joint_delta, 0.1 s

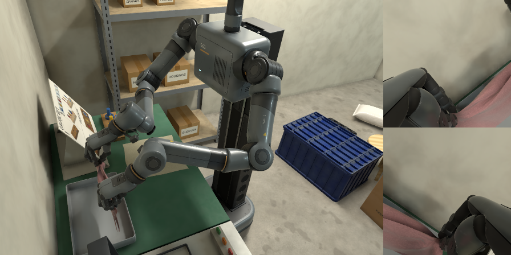R joints 46 13 -55 83 -3 -83 77, 649 30 188, 21 -3 -98, 95 -22 21, 0, tips 15 38 122, 24 49 124, 6 50 122, -14 43 56. L joints 25 37 -23 97 28 -58 21, 681 230 191, 20 -3 -98, -96 21 -20, 0, tips 17 -30 123, 23 -45 123, 6 -42 121, -14 -43 56. Torso joints 741. Base. Camera 796 788 915, -47 -63 -62, -82 56 5

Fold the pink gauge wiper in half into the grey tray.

R546503483395505590524500t503516494i499488495m500497499r500499501 L564454475377475580487500t502485495i499507497m500504498r500500500 B500500500
